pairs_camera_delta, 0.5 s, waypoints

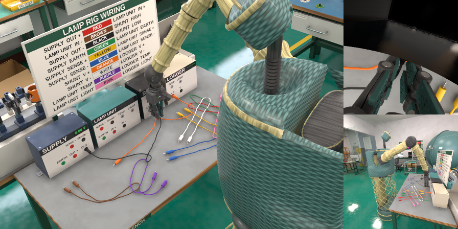R -71 -7 2006, 4 75 66, 72 -48 50, 13. Base. Camera 2064, -8 -78 -62

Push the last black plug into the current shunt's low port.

position x=-9 y=-6 z=+8 rotation rx=+0.1 ry=-0.2 rz=+0.1 grip=-13 | base forward=+0 left=+0 turn_left=+0.0
